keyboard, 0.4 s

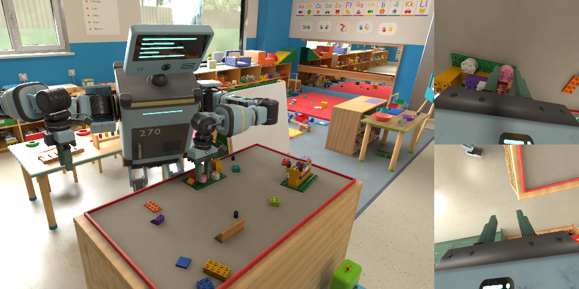R -474 429 848, 0 100 -1, 70 -1 -71, 42. L -43 538 982, -1 100 -1, -72 -1 -70, 30. Base. Camera 598, 1 38 92, 100 -2 0

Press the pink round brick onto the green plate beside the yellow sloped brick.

L> d1 f8 w4 x30
